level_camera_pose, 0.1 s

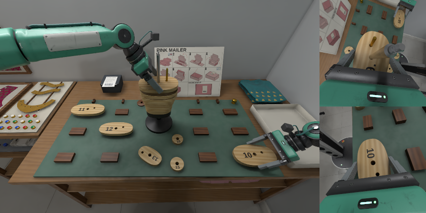R 403 557 285, -71 71 1, 0 -1 100, 93. L -6 327 479, 57 82 -1, 7 -7 -100, 104. Base. Head 0 44. Camera 1397, 0 70 72, 100 0 0
R601639321429571501500499600093 L499582370557582499507493400104 B500500500 E500500

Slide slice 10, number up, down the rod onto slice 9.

R601639321429571501500499600083 L499583370557582498507493401110 E501500
